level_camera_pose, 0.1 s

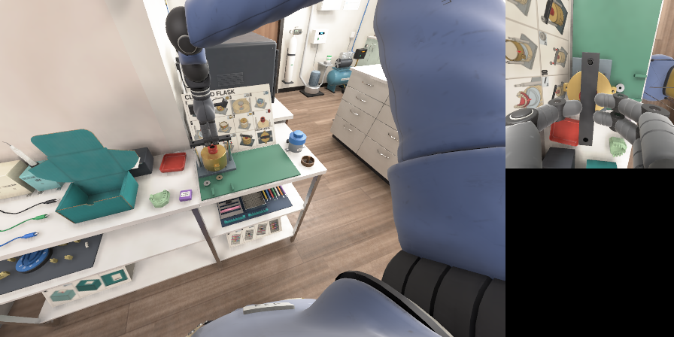R -173 401 568, -2 100 4, 32 5 -95, 18, tips 0 -23 160, 15 17 161, -15 17 161. Camera 558, 0 71 71, 100 0 0
R457600392498600504532505405018t500500500i500500500m500500500

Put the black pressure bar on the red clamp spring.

R457600393498600504532505405003t500515491i500490494m500490494
